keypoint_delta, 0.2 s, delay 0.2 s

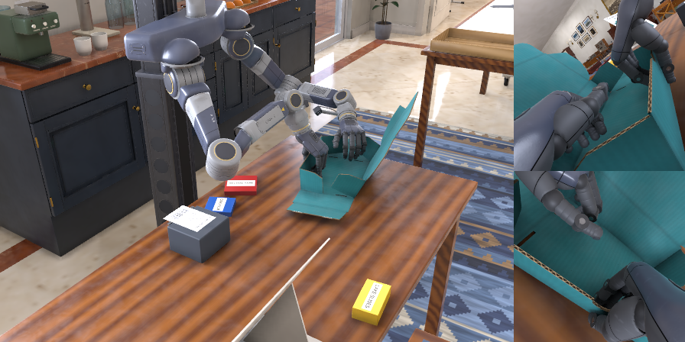R 152 811 1510, -18 98 8, 91 20 -36, 0, tips 15 39 124, 21 52 124, 4 53 124, -12 52 121, -27 88 110. L 276 809 1574, -4 86 -51, -5 51 86, 0, tips 60 -93 84, 23 -58 116, 5 -60 123, -12 -57 117, -31 -56 103. Base. Camera 1596, -1 48 88, 100 3 0

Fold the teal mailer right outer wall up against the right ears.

R500506500499499501499499501t503525488i499487494m501495497r500498499l500501500 L541498507475500504467500505t500500500i500501500m500500500r500501500l500499500 B500500500
